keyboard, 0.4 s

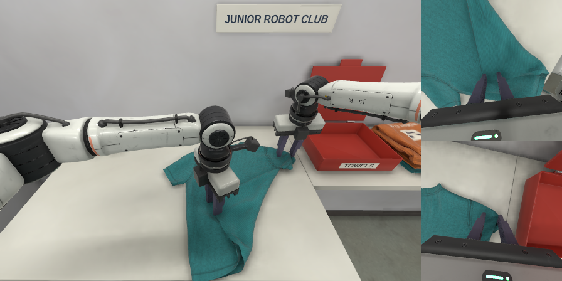R 267 452 471, 7 98 18, 100 -7 -1, 36. L 9 453 269, 0 100 0, 44 0 -90, 29. Base. Head 0 40. Camera 1249, 0 64 76, 100 0 0

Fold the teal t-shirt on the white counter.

R> x5 L> x4
